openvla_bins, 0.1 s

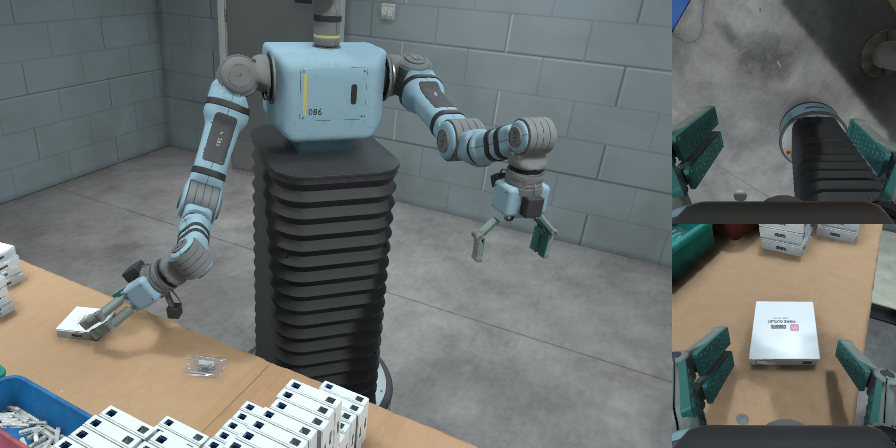R -455 172 1116, -82 47 32, 11 -43 90, 103. L 320 60 1053, -5 90 43, -96 8 -28, 120. Camera 699, 4 -90 -43

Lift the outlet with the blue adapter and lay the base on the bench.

124 130 130 128 128 128 219 128 128 128 128 128 128 255
